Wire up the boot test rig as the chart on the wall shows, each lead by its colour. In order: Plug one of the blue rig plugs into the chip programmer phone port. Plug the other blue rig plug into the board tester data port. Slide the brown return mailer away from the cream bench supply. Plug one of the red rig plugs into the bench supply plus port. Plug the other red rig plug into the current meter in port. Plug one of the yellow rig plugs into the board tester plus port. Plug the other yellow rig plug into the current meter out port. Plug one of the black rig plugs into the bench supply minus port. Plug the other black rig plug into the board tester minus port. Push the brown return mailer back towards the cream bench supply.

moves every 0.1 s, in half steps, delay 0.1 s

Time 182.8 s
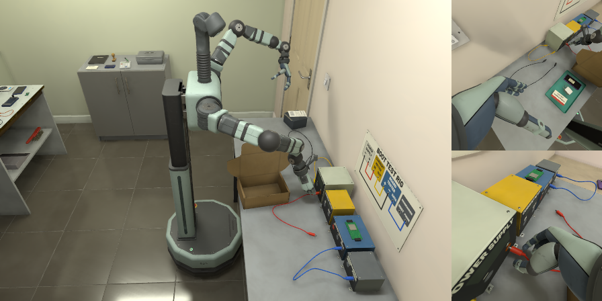C537 R604772527550581530504533406014t512521604i513558605m505536562r492534555e541684506 L575695665441567455420443519081t513510603i518411604m503411605r489410602e512625688

hold
hold
R501502498501498496500
R503508495501494489500
R506516492499492484500
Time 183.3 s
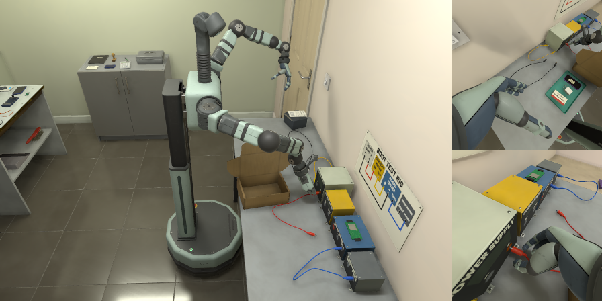C537 R605773526552579531507533406014t512521604i513558605m505536562r492534555e540684505 L575695665441567455420443519081t513510603i518411604m503411605r489410602e512625688

R507520489500490479500
R506518492500492481500
R502516493500494487500
R499512498
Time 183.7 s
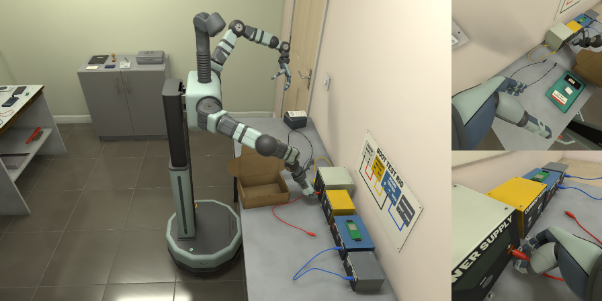C537 R607777525560573534516531406014t512521604i513558605m505536562r492534555e538687502 L575695665441567455420443519081t513510603i518411604m503411605r489410602e512625688

R500506500
R499502502
hold
hold
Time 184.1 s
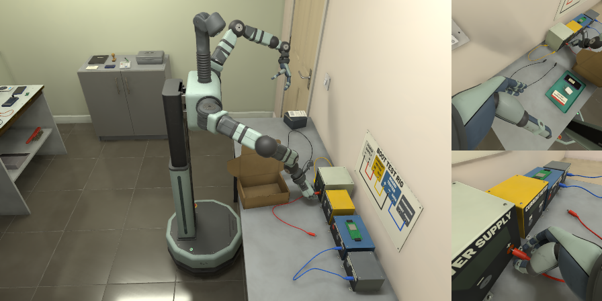C537 R607778525560572535517531406014t512521604i513558605m505536562r492534555e538688502 L575695665441567455420443519081t513510603i518411604m503411605r489410602e512625688

hold
Rt500503500i500497500
Rt500504500i500496500
Rt500504500i500496500
Rt500504500i500496500
Rt500503500i500496500
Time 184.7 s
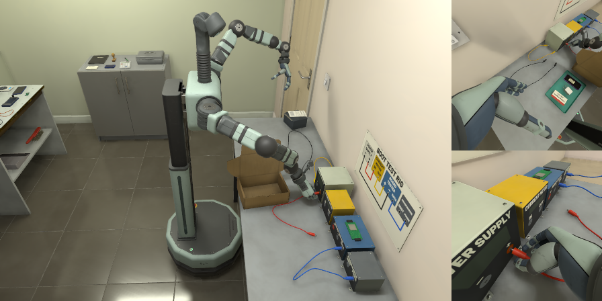C537 R607778525560572535517531406008t512524604i513555605m505536562r492534555e538688502 L575695665441567455420443519081t513510603i518411604m503411605r489410602e512625688

Rt500503500i500496500
Rt500503500i500496500
Rt500504500i500495500
Rt500499500i500498500
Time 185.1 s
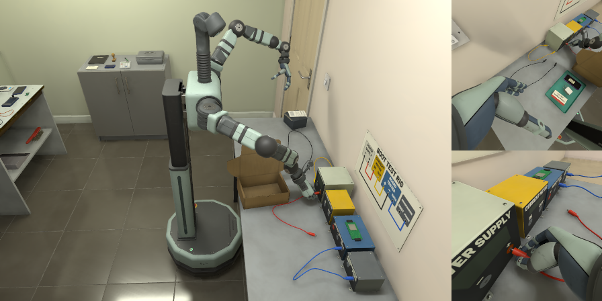C537 R607778525560572535517531406003t512527604i513551606m505536562r492534555e538688502 L575695665441567455420443519081t513510603i518411604m503411605r489410602e512625688

Rt501504499i501496499m500500499
Rt501507498i501493497m500500497r500500497
hold
Rt501509498i501492498m500500497
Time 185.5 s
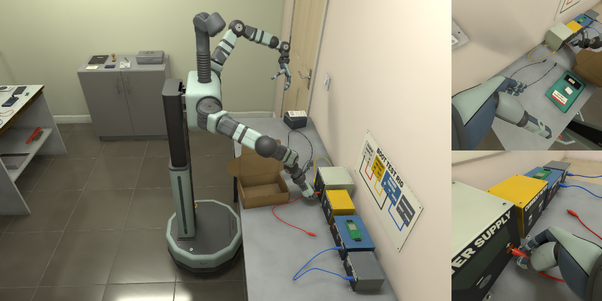C537 R607778525560572535517531406002t513528604i513549605m506536561r492534554e538688502 L575695665441567455420443519081t513510603i518411604m503411605r489410602e512625688

Rm500500497r500500498
Rr500500498
Rm500500497r500500498
hold
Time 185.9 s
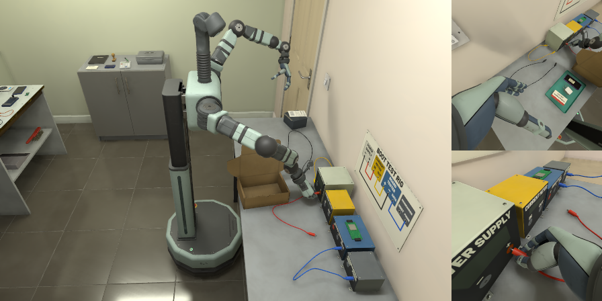C537 R607778525560572535517531406002t513528605i513549606m506537557r492534551e538688502 L575695665441567455420443519081t513510603i518411604m503411605r489410602e512625688

R498496501499502502500m500500497r500500498
R494494502499504509500
R489492503500508519500
R482490503498514528500i501492497m500501499r500501499
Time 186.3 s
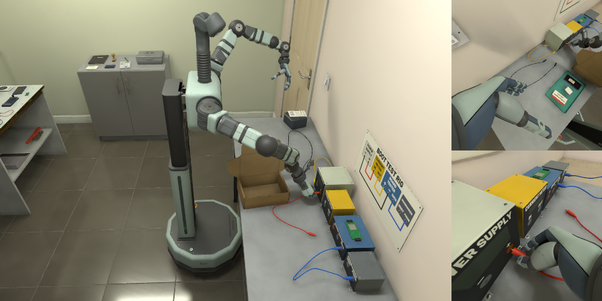C537 R606778525556576533512532406002t513528605i513549606m506537554r492534549e539687504 L575695665441567455420443519081t513510603i518411604m503411605r489410602e512625688

R480488504499514530500
R484490503499512523500
R488494502499508517500
hold
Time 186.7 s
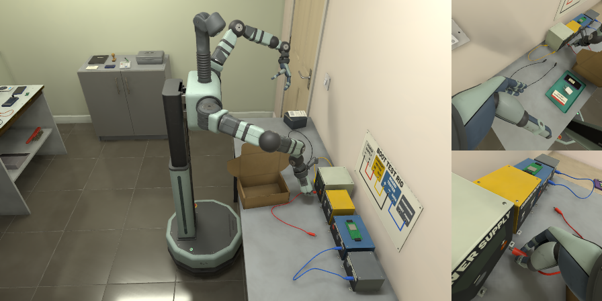C537 R603776526545585528498532405002t513528605i513549605m506538554r492535548e542685509 L575695665441567455420443519081t513510603i518411604m503411605r489410602e512625688

hold
R498498499
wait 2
R500498500499500498500
R504498499500500494500
